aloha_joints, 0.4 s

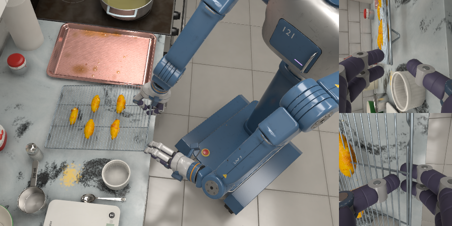R joints 134 -13 101 -8 -23 -117, 582 -200 1002, 19 -19 -97, -68 69 -26, 0, tips 0 -3 137, 12 14 145, -12 14 145. L joints 107 -10 73 -80 60 42, 664 -60 1007, 25 -89 -38, -20 34 -92, 27, tips 0 23 145, 12 -22 147, -12 -22 147. Torso joints 826. Camera 939 223 1981, -37 -32 -87, -76 64 8
[1.875, -0.174, 1.276, -1.399, 1.043, 0.732, 0.22, 0.000, 0.023, 0.145, 0.012, -0.022, 0.147, -0.012, -0.022, 0.147, 2.347, -0.235, 1.766, -0.146, -0.401, -2.036, 0.00, 0.000, -0.003, 0.137, 0.012, 0.014, 0.145, -0.012, 0.014, 0.145, 0.826]

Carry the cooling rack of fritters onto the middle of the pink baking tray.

[1.865, -0.209, 1.229, -1.401, 1.021, 0.780, 0.22, 0.000, 0.023, 0.146, 0.012, -0.021, 0.147, -0.012, -0.021, 0.147, 2.342, -0.220, 1.754, -0.125, -0.417, -2.069, 0.00, 0.000, 0.009, 0.132, 0.012, -0.010, 0.133, -0.012, -0.010, 0.133, 0.826]
